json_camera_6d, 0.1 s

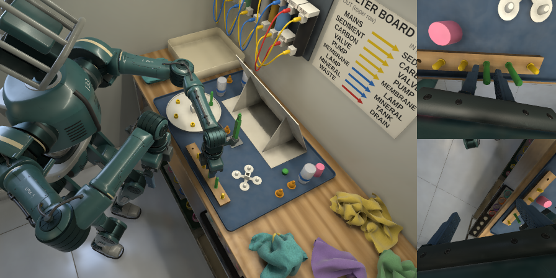R -152 89 900, -6 60 80, 28 -76 59, 110. L 7 121 1112, -6 60 80, 31 77 -56, 30. Base. Camera 1877, 6 -60 -80
{"right": {"position": [-0.152, 0.089, 0.900], "rotation": [-0.960, -0.255, 0.120, 0.275, -0.760, 0.588], "gripper": 0.110}, "left": {"position": [0.007, 0.121, 1.112], "rotation": [0.948, -0.213, 0.236, 0.312, 0.770, -0.557], "gripper": 0.030}, "base": [0.000, 0.000, 0.000]}

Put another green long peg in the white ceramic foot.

{"right": {"position": [-0.152, 0.089, 0.900], "rotation": [-0.960, -0.254, 0.121, 0.276, -0.760, 0.588], "gripper": 0.110}, "left": {"position": [0.007, 0.121, 1.112], "rotation": [0.948, -0.213, 0.236, 0.312, 0.769, -0.558], "gripper": 0.000}, "base": [0.000, 0.000, 0.000]}
